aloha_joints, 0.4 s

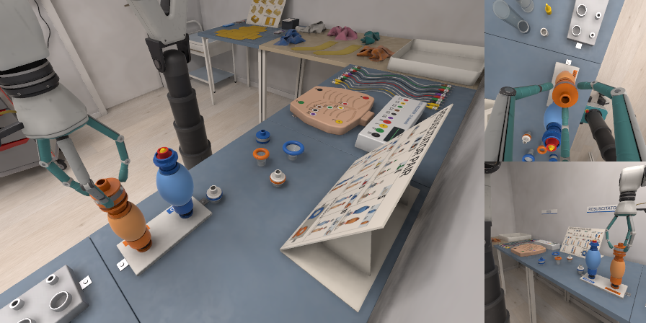R joints 62 81 -64 96 -95 88 30, 442 -465 224, 0 0 -100, -96 28 0, 59, tips 0 -36 199, 31 18 200, -31 18 199. Torso joints 471. Base. Camera 844 -484 540, -54 52 -67, 73 68 -6
[1.078, 1.418, -1.120, 1.681, -1.653, 1.540, 0.529, 0.34, 0.000, -0.036, 0.199, 0.031, 0.018, 0.200, -0.031, 0.018, 0.199, 0.471, 0.000, 0.000, 0.000]

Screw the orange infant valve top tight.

[1.071, 1.416, -1.114, 1.679, -1.654, 1.541, -0.494, 0.34, 0.000, -0.036, 0.199, 0.031, 0.018, 0.200, -0.030, 0.017, 0.199, 0.472, 0.000, 0.000, 0.000]
